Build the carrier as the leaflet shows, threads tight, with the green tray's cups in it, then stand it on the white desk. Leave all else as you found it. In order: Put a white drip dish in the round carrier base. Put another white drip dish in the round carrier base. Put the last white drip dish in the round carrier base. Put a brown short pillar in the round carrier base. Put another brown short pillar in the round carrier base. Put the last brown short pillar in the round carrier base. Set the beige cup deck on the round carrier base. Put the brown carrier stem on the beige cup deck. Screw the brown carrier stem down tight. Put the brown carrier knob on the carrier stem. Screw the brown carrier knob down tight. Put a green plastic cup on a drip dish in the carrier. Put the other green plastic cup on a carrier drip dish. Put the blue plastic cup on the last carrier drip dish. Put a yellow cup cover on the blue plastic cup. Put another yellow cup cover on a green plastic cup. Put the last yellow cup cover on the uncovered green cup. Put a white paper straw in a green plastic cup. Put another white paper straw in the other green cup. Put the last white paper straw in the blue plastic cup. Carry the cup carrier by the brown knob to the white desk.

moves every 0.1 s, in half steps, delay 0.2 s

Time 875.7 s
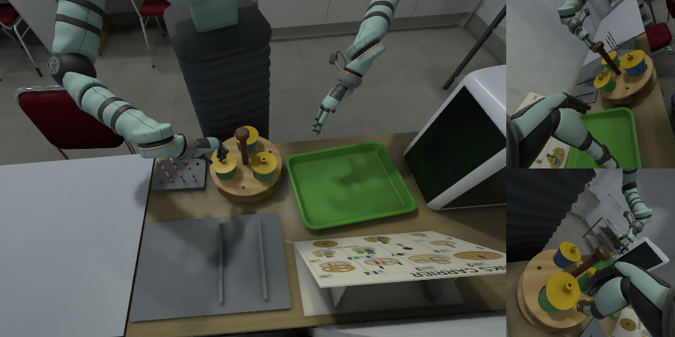C558 R464644344508600504589492544016t513525604i520554606m505554605e386590375 L550641374499600500565500576080t513510603i517412605m503410606e593578456

R416488518503512492500
R441500513503508494500
R467514507503504496500
R487510504
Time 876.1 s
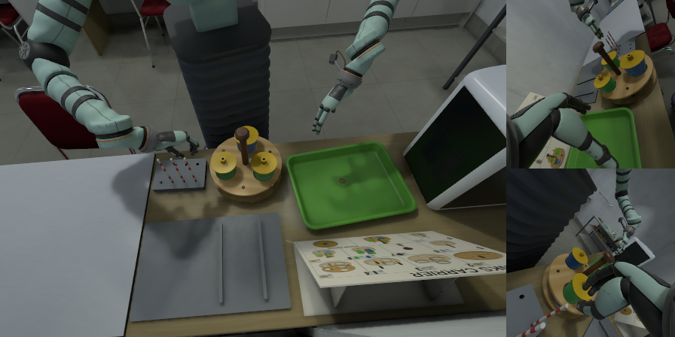C558 R446643348512599505592487537017t513525604i520554605m505555605e370588384 L550641374500600500565500576080t513510603i517412605m503410606e593578456

R497502504
R500498502
hold
R500500502
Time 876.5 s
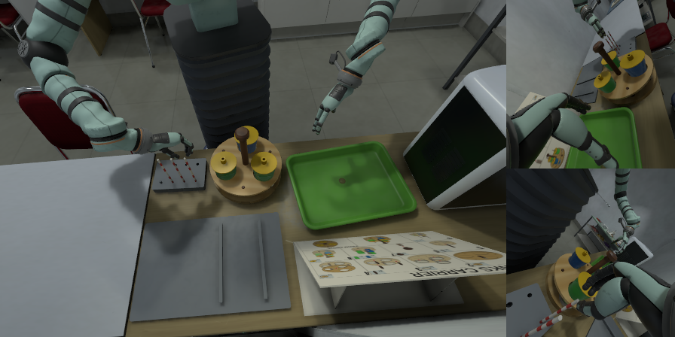C558 R445644348513599505592486536017t513524604i520554605m505555605e369588385 L550641374500600500565500576080t513510603i517412605m503410606e593578456

R500514502
R500528502
R500534502
R500532502498500502500
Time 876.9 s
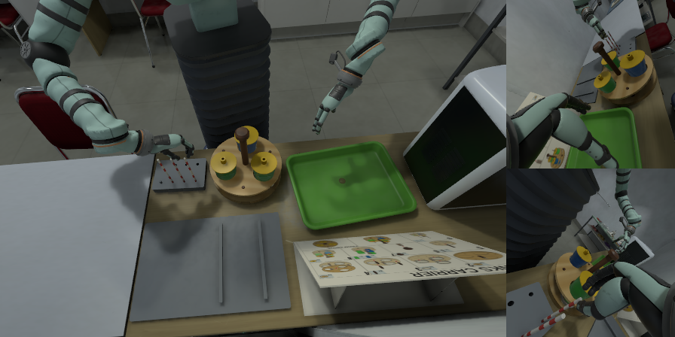C558 R445647348513599506592486536017t513524604i520554605m505555605e370589385 L550641374500600500565500576080t513510603i517412605m503410606e593578456

R500518502
R500504502
hold
hold
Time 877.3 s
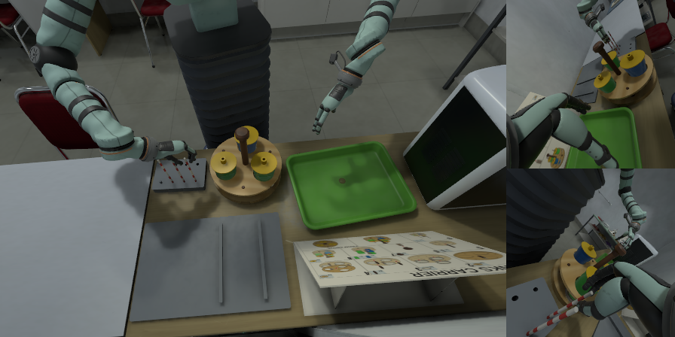C558 R445653348513599505592486536017t513524604i520554605m505555605e372592387 L550641374500600500565500576080t513510603i517412605m503410606e593578456

Rt500502500i500497500m500497500
Rt500505500i500495500m500495500
Ri500495500
Rt500504500i500494500m500495500
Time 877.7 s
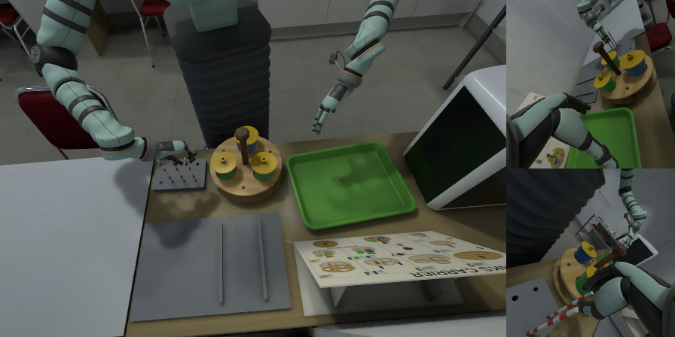C558 R445653348513599505592487536013t513526604i520552605m505552605e372592387 L550641374500600500565500576080t513510603i517412605m503410606e593578456

Rt500504500i500494500m500495500
Rt500504500i500494500m500495500
Rt500504500i500495500m500495500
Rt500504500m500496500
